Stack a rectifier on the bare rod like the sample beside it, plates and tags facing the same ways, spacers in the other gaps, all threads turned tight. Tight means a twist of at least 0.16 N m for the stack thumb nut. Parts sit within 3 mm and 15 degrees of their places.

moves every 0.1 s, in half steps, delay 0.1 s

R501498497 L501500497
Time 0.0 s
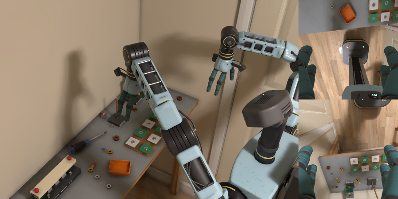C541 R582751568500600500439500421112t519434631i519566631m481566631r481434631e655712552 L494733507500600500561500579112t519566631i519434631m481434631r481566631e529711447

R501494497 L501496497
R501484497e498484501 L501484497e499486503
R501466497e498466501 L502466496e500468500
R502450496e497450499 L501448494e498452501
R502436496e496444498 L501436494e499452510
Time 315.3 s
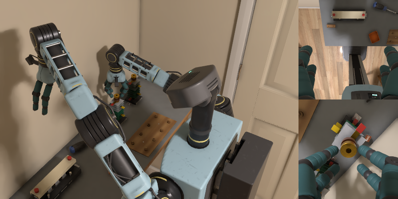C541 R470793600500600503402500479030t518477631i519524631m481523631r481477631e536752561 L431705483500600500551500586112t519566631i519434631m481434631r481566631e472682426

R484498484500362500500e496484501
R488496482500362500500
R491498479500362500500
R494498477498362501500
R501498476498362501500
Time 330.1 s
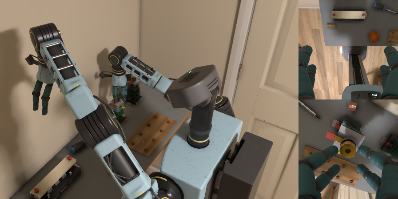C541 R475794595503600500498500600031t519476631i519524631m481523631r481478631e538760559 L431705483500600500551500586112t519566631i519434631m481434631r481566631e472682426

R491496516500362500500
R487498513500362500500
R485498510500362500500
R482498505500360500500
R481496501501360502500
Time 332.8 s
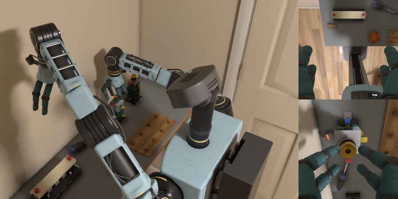C541 R468793591498600497585500447031t519476631i519524631m481523631r481477631e539750563 L431705483500600500551500586112t519566631i519434631m481434631r481566631e472682426

R495498503500568500500t500504500m500495500r500505500
R494498506500576500500t500504500i500496501m500497500r500503500
R495498511500594500500t500501500i500500501
R494500513500614500500t500503499i500495499m500494498r500506498
R496498515501628502500t500506497i500490496m500490496r500510496
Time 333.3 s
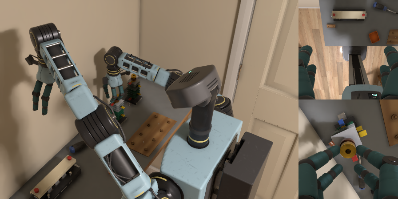C541 R467793593497600498551500414023t519480631i519520631m481518631r481482631e537750562 L431705483500600500551500586112t519566631i519434631m481434631r481566631e472682426

R499498517500636500500t500508497i500487495m500489495r500512495e489492495
R505498518500636500500t500507498m500492497r500508497e491494497
R509498518500638500500t500508498i500488496m500495499r500505499
R513498516502638499500
R516498513502638499500i500487495
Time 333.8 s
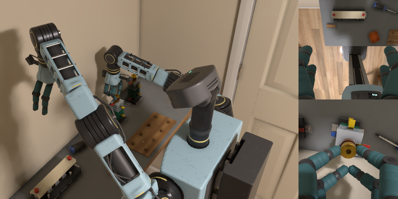C541 R466794597497600501456499410021t519482630i519519631m481507627r481493627e536750561 L431705483500600500551500586112t519566631i519434631m481434631r481566631e472682426

R518498509500636500500
R521498506500636500500
R523498502500636500500t500507498i500488496m500498499r500502499
R522498497500638500500
R523498494500638500500t500506498i500489496m500499499r500501499
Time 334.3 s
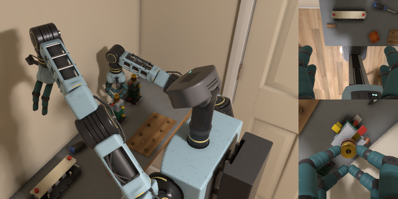C541 R470794599500600503400500491021t519482630i519519631m481507628r481493628e537753561 L431705483500600500551500586112t519566631i519434631m481434631r481566631e472682426

R522498490500638500500
R519498485500638500500e506514498
R517498482500638500500t500507498i500488496m500498499r500502499
R513498479500636500500
R510498479500636500500t500508498i500487496m500497499r500503499
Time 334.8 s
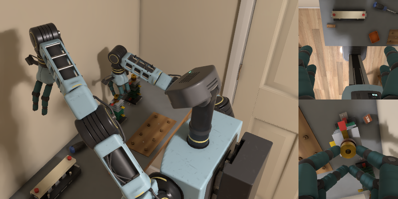C541 R474794598502600502441500581021t519482631i519519631m481507627r481493628e539757561 L431705483500600500551500586112t519566631i519434631m481434631r481566631e472683427

R506498477499636498500
R501498476499638498500i500488496
R496498476500638500500m500498499r500502499
R493498478500638500500t500507498i500489497m500499500r500501500
R489498481500638500500i500490497m500500501r500501500
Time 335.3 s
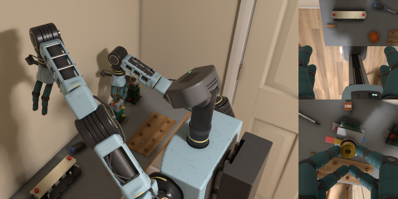C541 R475794593503600498538500592020t519481631i519518631m481507627r481493628e537761558 L431705483500600500551500586112t519566631i519434631m481434631r481566631e472683427

R486498483500638500500t500506498i500491497m500501500r500499500
R484498487502636499500t500505498i500492497m500501500r500499500e475504481
R482498491502632499500i500493497m500502500r500498500e476500482
R484498494500614500500m500501500
R488498496500596500500t500508498i500489496m500497499r500502499
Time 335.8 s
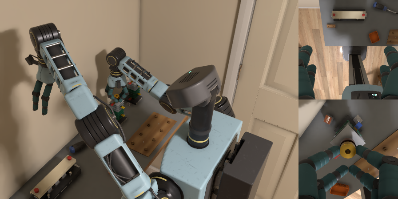C541 R471794591501600497599500516021t519481631i519518631m481508628r481492628e532764553 L431705483500600500551500586112t519566631i519434631m481434631r481566631e472682427

R490498499500580500500i500488496r500504499
R491498501500570500500t500509498i500487496m500496499r500505499e472498476
R494498499500548500500m500497499e473500475
Rt500508498i500488496r500502499
R502498496502508499500t500506498i500490497m500499500r500500499
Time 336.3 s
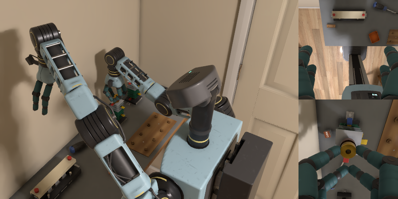C541 R468794591498600496590500456020t518482631i519519631m481507628r481494628e528764549 L431705483500600500551500586112t519566631i519434631m481434631r481566631e472683427

R502498496t500505499i500492498m500502501r500498501
Rt500504499i500494498m500503501r500497501
R502498496500496500500t500503499i500496499
R504498495500476500500t500501500i500498500m500499500r500500499
R508498494500450500500t500499500i500501500m500499500e512496514
